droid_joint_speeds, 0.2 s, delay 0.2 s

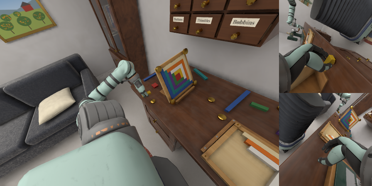R joints 20 83 -12 116 137 -81 -41, 404 -306 75, -1 0 -100, 0 100 0, 26, tips 13 20 104, 20 59 105, 6 59 105. L joints -21 52 46 119 140 -116 -56, 296 456 76, 29 7 -95, -1 100 8, 15, tips 12 -26 104, 20 -53 105, 5 -54 105. Torso joints 169. Base. Head 63 41. Camera 166 74 523, 17 67 -72, 86 -45 -21

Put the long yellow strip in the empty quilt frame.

[0.05, -0.01, -0.03, 0.01, -0.02, -0.01, 0.04, 0.68, 0.000, 0.000, 0.000, 0.000, 0.000, 0.000, 0.000, 0.000, 0.000, 0.02, 0.00, -0.02, -0.05, 0.00, -0.01, -0.02, 1.00, 0.000, 0.000, 0.000, 0.000, 0.000, 0.000, 0.000, 0.000, 0.000, 0.000, 0.031, -0.056, 0.11, 0.00, 0.00]
